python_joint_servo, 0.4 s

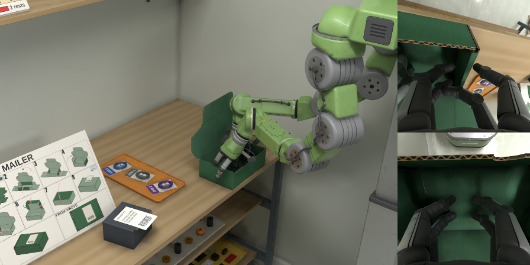R joints -18 7 34 43 32 -102 -43, 516 -53 18, 0 0 -100, -4 100 0, 29, tips 19 -22 147, 18 23 147, -18 22 146, -18 -23 147. L joints -26 -19 43 68 4 -91 -24, 504 96 63, 42 21 -88, -21 97 13, 33, tips 18 25 146, 18 -25 146, -18 -31 147, -18 -30 122. Torso joints 796. Base. Camera -438 1439 1091, 54 -70 -47, -78 -62 3
right.servo_j([-0.318, 0.124, 0.599, 0.752, 0.553, -1.774, -0.743])
right.gripper.move(0.029)
right.move_thumb(0.019, -0.022, 0.147)
right.move_index(0.018, 0.023, 0.147)
right.move_middle(-0.018, 0.022, 0.146)
right.move_ring(-0.018, -0.023, 0.147)
left.servo_j([-0.452, -0.323, 0.750, 1.194, 0.074, -1.584, -0.425])
left.gripper.move(0.033)
left.move_thumb(0.018, 0.025, 0.146)
left.move_index(0.018, -0.025, 0.146)
left.move_middle(-0.018, -0.031, 0.147)
left.move_ring(-0.018, -0.030, 0.122)
torso.move(0.796)
base.move(0.000, 0.000, 0.000)

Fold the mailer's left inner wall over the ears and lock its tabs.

right.servo_j([-0.280, -0.011, 0.804, 0.846, 0.669, -2.008, -0.666])
right.move_thumb(0.019, -0.023, 0.147)
left.servo_j([-0.454, -0.324, 0.744, 1.192, 0.067, -1.573, -0.423])
left.move_thumb(0.018, 0.024, 0.146)
left.move_index(0.018, -0.024, 0.146)
left.move_middle(-0.018, -0.029, 0.147)
left.move_ring(-0.018, -0.031, 0.120)
